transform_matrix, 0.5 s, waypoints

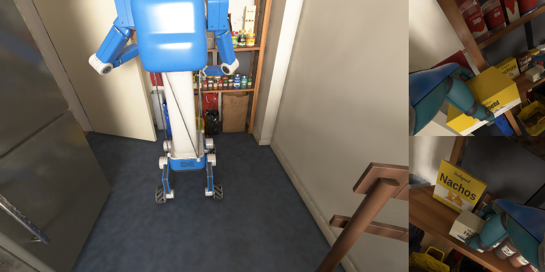R 590 -107 595, 23 26 -94, 97 -1 24, 44, tips 15 17 124, 21 76 125, 4 76 125. L 448 198 819, 23 -27 -94, -97 0 -24, 88, tips 15 4 124, 21 -101 125, 4 -97 126. Base. Camera -1050 -103 1103, 83 -2 -56, -5 -100 -3
right matrix: -0.049 0.971 0.235 0.590 0.966 -0.014 0.258 -0.107 0.253 0.239 -0.937 0.595; gripper: 0.044; thumb: 0.015 0.017 0.124; index: 0.021 0.076 0.125; middle: 0.004 0.076 0.125
left matrix: -0.063 -0.972 0.226 0.448 -0.964 0.001 -0.266 0.198 0.258 -0.235 -0.937 0.819; gripper: 0.088; thumb: 0.015 0.004 0.124; index: 0.021 -0.101 0.125; middle: 0.004 -0.097 0.126
base: 0.000 0.000 0.000

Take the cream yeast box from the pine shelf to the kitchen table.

right matrix: -0.050 0.971 0.235 0.492 0.966 -0.013 0.259 -0.116 0.255 0.240 -0.937 0.658; gripper: 0.029; thumb: 0.017 0.044 0.118; index: 0.020 0.060 0.122; middle: 0.004 0.068 0.123
left matrix: -0.063 -0.972 0.228 0.447 -0.965 0.001 -0.264 0.198 0.256 -0.236 -0.937 0.821; gripper: 0.074; thumb: 0.017 -0.033 0.123; index: 0.020 -0.082 0.128; middle: 0.004 -0.086 0.125
